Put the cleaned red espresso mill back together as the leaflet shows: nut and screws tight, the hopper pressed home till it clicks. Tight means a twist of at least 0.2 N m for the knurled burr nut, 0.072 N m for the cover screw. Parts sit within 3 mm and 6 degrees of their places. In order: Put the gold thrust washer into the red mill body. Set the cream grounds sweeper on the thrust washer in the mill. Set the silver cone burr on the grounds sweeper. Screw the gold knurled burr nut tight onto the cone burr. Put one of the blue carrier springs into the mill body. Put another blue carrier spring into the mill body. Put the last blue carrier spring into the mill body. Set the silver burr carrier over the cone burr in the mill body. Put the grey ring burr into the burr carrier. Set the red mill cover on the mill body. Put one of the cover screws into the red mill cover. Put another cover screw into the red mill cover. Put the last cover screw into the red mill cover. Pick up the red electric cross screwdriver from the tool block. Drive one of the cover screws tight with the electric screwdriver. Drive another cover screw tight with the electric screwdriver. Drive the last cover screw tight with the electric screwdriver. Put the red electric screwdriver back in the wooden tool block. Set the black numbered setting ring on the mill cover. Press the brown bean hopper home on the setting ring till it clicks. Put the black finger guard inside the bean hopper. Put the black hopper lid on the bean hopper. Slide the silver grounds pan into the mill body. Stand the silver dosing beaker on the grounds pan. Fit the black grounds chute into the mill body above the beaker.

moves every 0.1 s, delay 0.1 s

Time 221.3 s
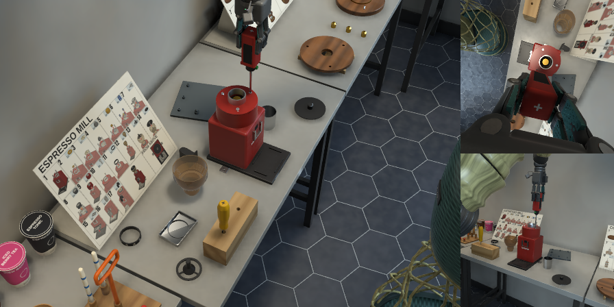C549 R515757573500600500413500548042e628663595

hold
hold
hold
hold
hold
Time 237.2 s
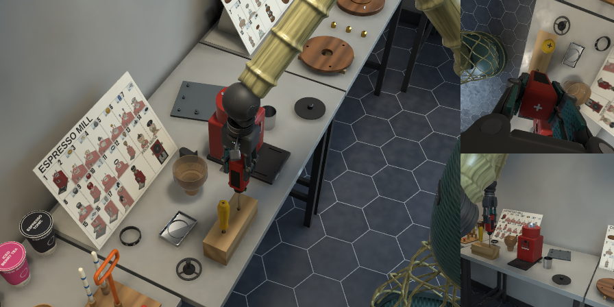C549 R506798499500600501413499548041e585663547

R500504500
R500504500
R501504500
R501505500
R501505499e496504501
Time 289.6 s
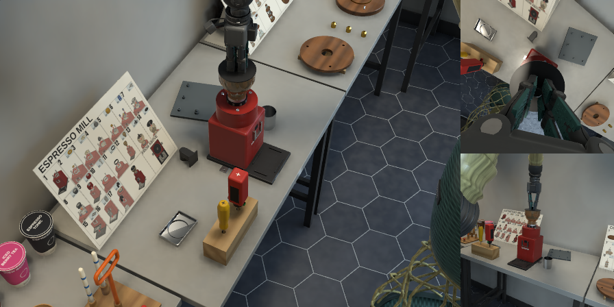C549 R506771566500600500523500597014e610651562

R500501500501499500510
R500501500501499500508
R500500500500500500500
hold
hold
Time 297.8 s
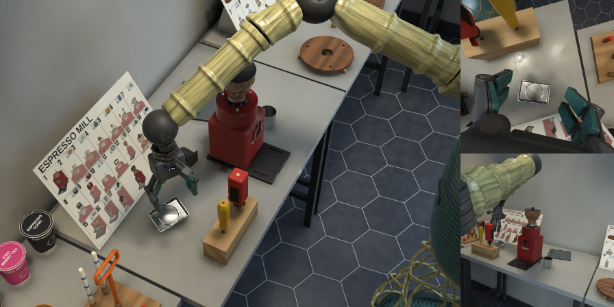C549 R463817497506599484408500460094e554710560

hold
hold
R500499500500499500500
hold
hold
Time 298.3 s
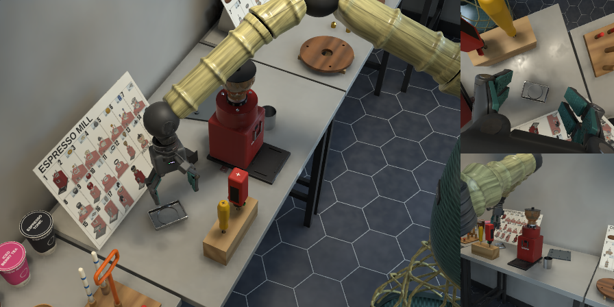C549 R463817497507598484408500461094e554711560

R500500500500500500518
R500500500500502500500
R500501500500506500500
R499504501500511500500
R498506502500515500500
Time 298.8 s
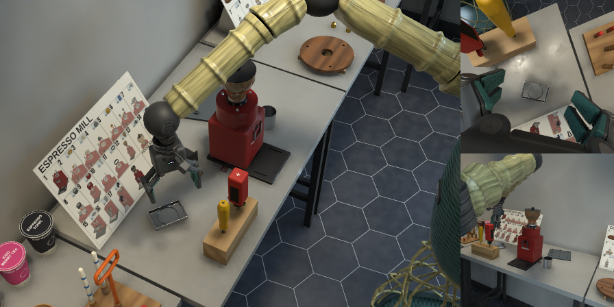C549 R463818497506598484406500466112e555710560

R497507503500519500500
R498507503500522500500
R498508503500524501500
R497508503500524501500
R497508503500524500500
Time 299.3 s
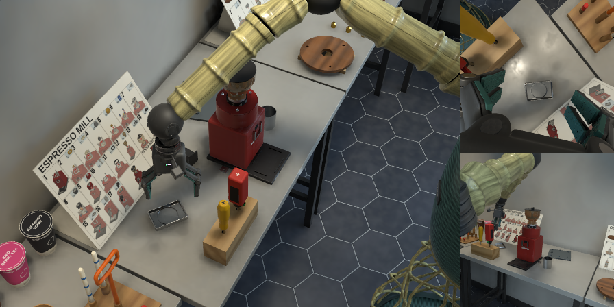C549 R462822498499598483400500505112e555706557

R497509503500524500500e500494492
R497509503500524501500
R498508503500524501500
R498507503500523500500
R498508502500523500500
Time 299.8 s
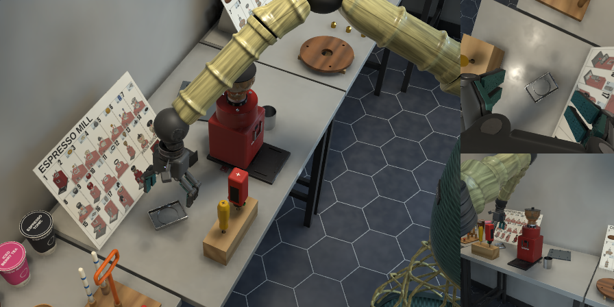C549 R460827500491598485413500549112e555702550

R497509503500524500500
R498508503500524500500
R498507503501523500500
R498508502501523501500
R498509502500524501500
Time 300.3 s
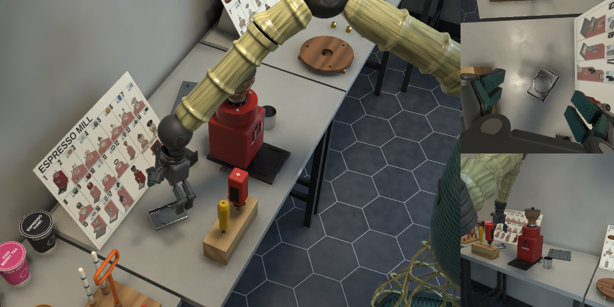C549 R459832502486599490442500582112e554698538

R498508502500524500500
R498508502500524500500
R498508502501524501500e497499473
R499509502501524500500e498500473
R499509502500524500500
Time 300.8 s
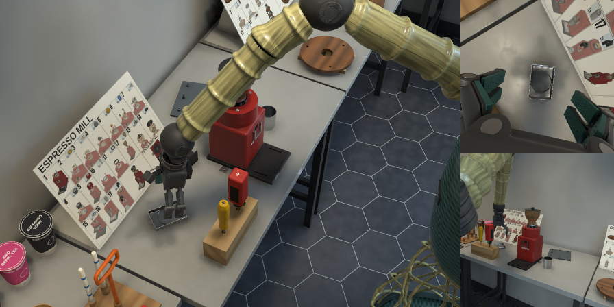C549 R458837503483598497484500599112e553697524

R499509502500523500500
R499508501500523500500
R500508501501524501500
R500509501501524501500
R500509501500524500500
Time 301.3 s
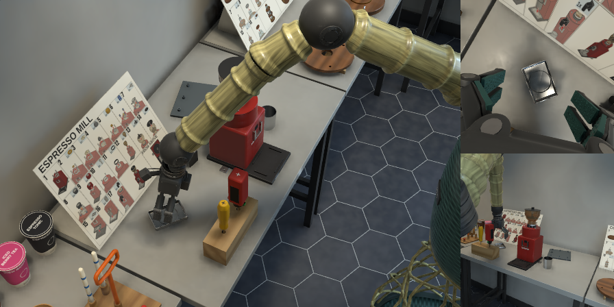C549 R457841503483598505529500596112e551699509

R499509501500524500500e496510482
R499509501500523500500e496510490
R500509501500523500500e495510496
R500509500500523500500e495510500
R500508500501521500500e495510502
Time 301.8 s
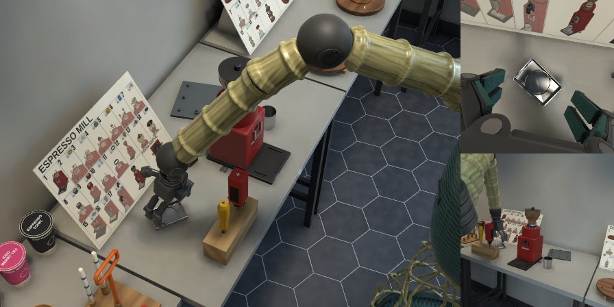C549 R457847504488599511568500573112e549704504

R500507501501519501500e496509503
R500506500500516501500e497507503
R500505499500512500500e497507503
R500503500500510500500e498504503
R500503500500507500500
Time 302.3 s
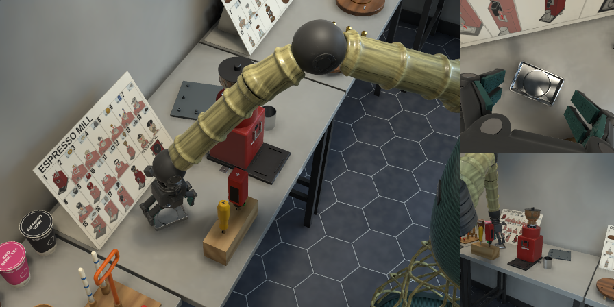C549 R457850504492598515587500550112e547708506

R500501500500504500500e499502504
R501501500
hold
hold
hold
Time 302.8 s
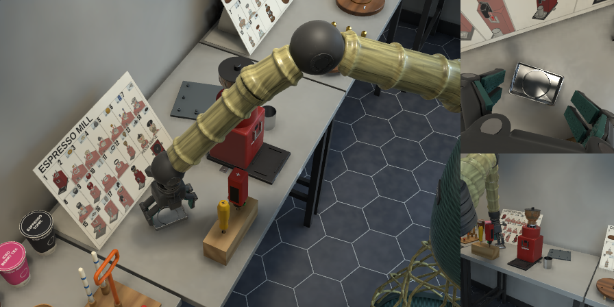C549 R457851504492598516589500545112e547709507

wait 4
R499504500500501500500
R498509500500502500500
R498515500500502500500
R498518500
R499515499500501500500
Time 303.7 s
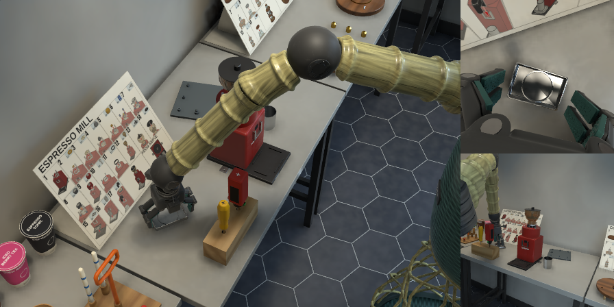C549 R456856504493598516590500543112e545714506

R500510499
R500504500
hold
hold
R500500499500500501483
hold
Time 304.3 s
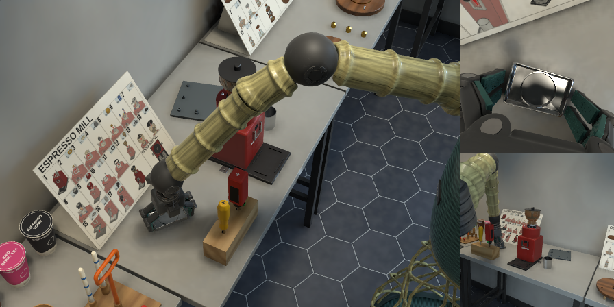C549 R456859504493598516591500542112e544716505

hold
hold
hold
hold
R500501500500500500493
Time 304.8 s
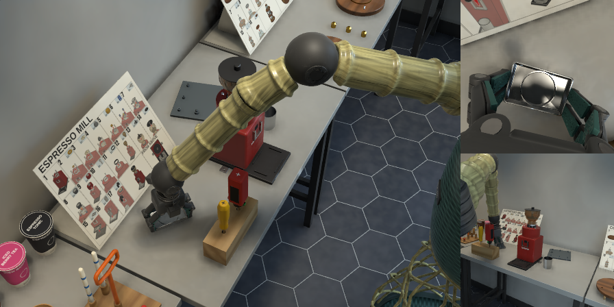C549 R456859504493598516591500542100e544716505

R500501500500500500504
hold
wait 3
R500495500
R500488500500499500500
R500475500500498500500
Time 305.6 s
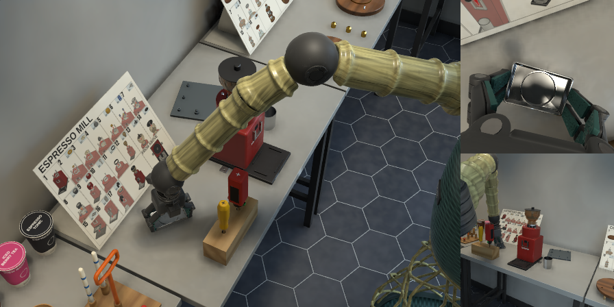C549 R456858504493598516591500542100e545714505

R502464501500496500500
R507454502500495500500e515463511
R512449504500494499500
R520449506500493499500
R527454509500493499500
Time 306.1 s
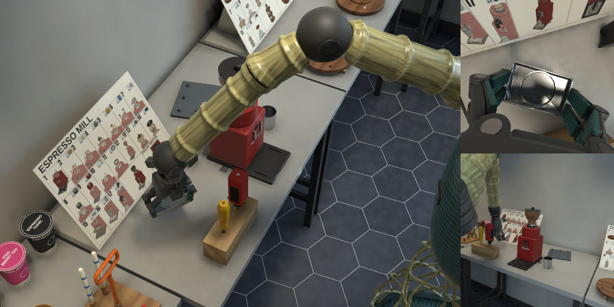C549 R460836505491598515586500550100e554694510

R535459510500493499500
R541465512500493499500
R545472515500493499500
R549478516500494499500e532463518
R550483516500494499500
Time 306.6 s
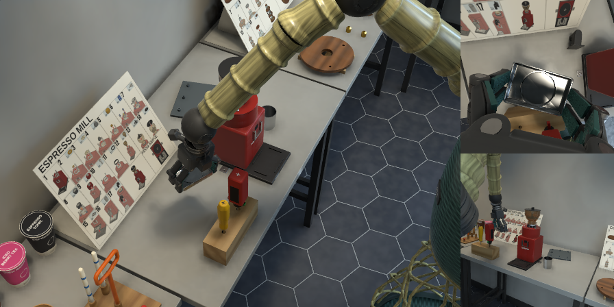C549 R480817512488598514579501562100e571670516

R550485517500494499500
R550488520500494499500
R550492523500494499500
R549498527500494498500
R546502530500494498500e522485524
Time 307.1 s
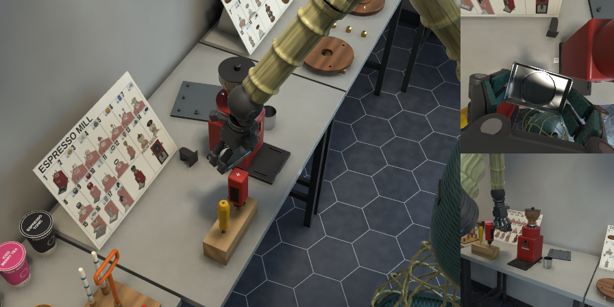C549 R507811522487598512571501570100e587656524

R543507533500494499500e518489524
R541511535500494500500e514493522
R538517535500493499500e507498520
R533522535501493499500e499504516
R526532532501493500500
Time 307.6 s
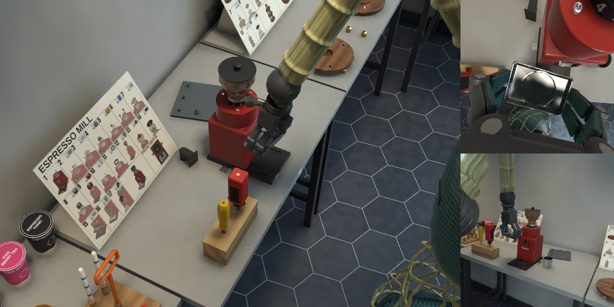C549 R529817540486599510562501579100e593653537

R518540527501493500500
R508545520501493500500
R499545513500494500500
R494541506500495500500
R492535503501496500500
